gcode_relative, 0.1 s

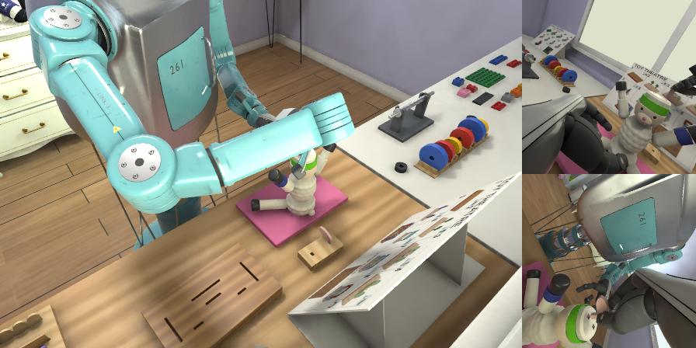R 448 -76 974, 12 49 -87, -89 44 13, 0, tips 16 40 124, 16 56 126, 6 45 63. L 385 6 852, 39 -84 -37, -91 -42 0, 27, tips 15 -18 124, 15 -76 125, 7 -43 74. Base. Camera 612 -671 1460, -29 67 -68, 92 38 -2

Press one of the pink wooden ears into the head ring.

T2 G91 G1 X0.0 Y0.0 Z0.0 A0.0 B0.0 C0.0 S27.0
